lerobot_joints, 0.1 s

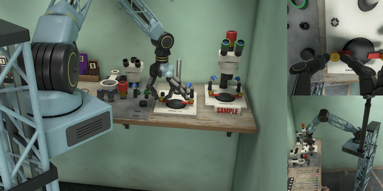R joints -42 57 -34 98 -134 -41 -143, 718 207 54, 0 -1 -100, 58 -81 0, 25, tips 0 -25 176, 30 125 157, 0 23 178, -30 124 157. Torso joints 604. Base. Camera -305 -753 717, 62 66 -43, 73 -69 -1
{"j1.pos": -42.1, "j2.pos": 57.1, "j3.pos": -34.5, "j4.pos": 97.8, "j5.pos": -133.7, "j6.pos": -40.5, "j7.pos": -142.7, "grip.pos": 16, "thumb_x.pos": 0.0, "thumb_y.pos": -25.3, "thumb_z.pos": 176.3, "index_x.pos": 30.3, "index_y.pos": 124.6, "index_z.pos": 157.1, "middle_x.pos": 0.0, "middle_y.pos": 22.8, "middle_z.pos": 178.0, "ring_x.pos": -30.3, "ring_y.pos": 124.0, "ring_z.pos": 157.0, "t1.pos": 603.6, "forward.pos": 0.0, "left.pos": 0.0, "turn_left.pos": 0.0}

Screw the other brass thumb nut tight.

{"j1.pos": -44.1, "j2.pos": 58.4, "j3.pos": -37.7, "j4.pos": 97.8, "j5.pos": -130.1, "j6.pos": -42.4, "j7.pos": -129.1, "grip.pos": 14, "thumb_x.pos": 0.0, "thumb_y.pos": -23.0, "thumb_z.pos": 175.2, "index_x.pos": 30.3, "index_y.pos": 124.1, "index_z.pos": 157.6, "middle_x.pos": 0.0, "middle_y.pos": 19.8, "middle_z.pos": 177.0, "ring_x.pos": -30.3, "ring_y.pos": 124.3, "ring_z.pos": 156.8, "t1.pos": 603.6, "forward.pos": 0.2, "left.pos": 0.0, "turn_left.pos": 0.0}
